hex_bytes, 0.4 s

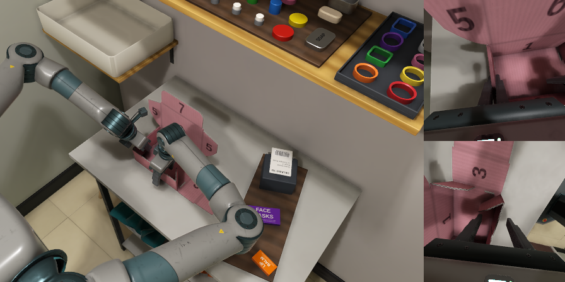R -114 1094 704, -16 98 13, -53 2 -84, 71. L -188 1117 841, 25 91 33, 78 1 -63, 8. Base. Camera 1142, 4 78 62, 100 -6 0

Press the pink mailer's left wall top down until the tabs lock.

7F680A7F98008008007128007FD801800800800FF78018017FD
